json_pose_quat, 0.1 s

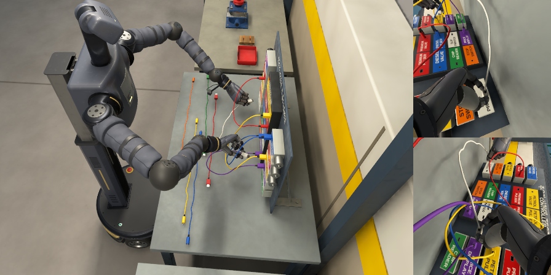R 592 -171 156, 76 -31 -57, 38 92 0, 6, tips 15 32 124, 15 60 125, 7 45 63, -10 43 56, -22 41 51. L 662 232 73, 80 17 -57, -21 98 0, 6, tips 15 -32 124, 16 -60 125, 7 -45 63, -10 -42 56, -22 -41 51. Base. Camera 435 -960 1260, 0 62 -78, 100 -1 0
{"right": {"position": [0.592, -0.171, 0.156], "rotation": [0.457, 0.171, 0.868, -0.091], "gripper": 0.006, "thumb": [0.015, 0.032, 0.124], "index": [0.015, 0.060, 0.125], "middle": [0.007, 0.045, 0.063], "ring": [-0.010, 0.043, 0.056], "little": [-0.022, 0.041, 0.051]}, "left": {"position": [0.662, 0.232, 0.073], "rotation": [0.462, -0.094, 0.881, 0.050], "gripper": 0.006, "thumb": [0.015, -0.032, 0.124], "index": [0.016, -0.060, 0.125], "middle": [0.007, -0.045, 0.063], "ring": [-0.010, -0.042, 0.056], "little": [-0.022, -0.041, 0.051]}, "base": [0.000, 0.000, 0.000]}

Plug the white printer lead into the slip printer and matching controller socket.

{"right": {"position": [0.624, -0.157, 0.141], "rotation": [0.458, 0.106, 0.881, -0.058], "gripper": 0.000, "thumb": [0.016, 0.048, 0.120], "index": [0.018, 0.045, 0.120], "ring": [-0.010, 0.044, 0.056], "little": [-0.021, 0.041, 0.051]}, "left": {"position": [0.670, 0.212, 0.074], "rotation": [0.464, -0.033, 0.885, 0.017], "gripper": 0.000, "thumb": [0.017, -0.047, 0.119], "index": [0.018, -0.047, 0.121], "ring": [-0.010, -0.042, 0.057], "little": [-0.021, -0.041, 0.051]}}
